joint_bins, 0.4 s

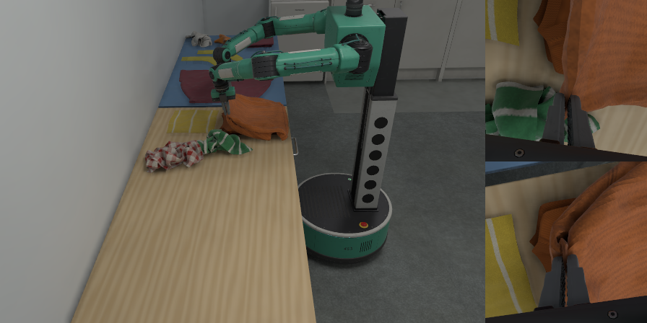R joints 78 28 -89 81 87 -88 -37, 635 -133 919, -15 1 -99, -99 0 15, 4. L joints 93 20 -114 79 -76 73 -36, 636 95 919, -13 0 -99, -99 0 13, 5. Torso joints 688. Base. Camera 492 1949 1896, 3 -82 -57, -100 -2 -3

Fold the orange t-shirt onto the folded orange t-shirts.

118 110 127 84 126 134 102 4 109 112 130 83 131 130 102 5 128 128 128 128
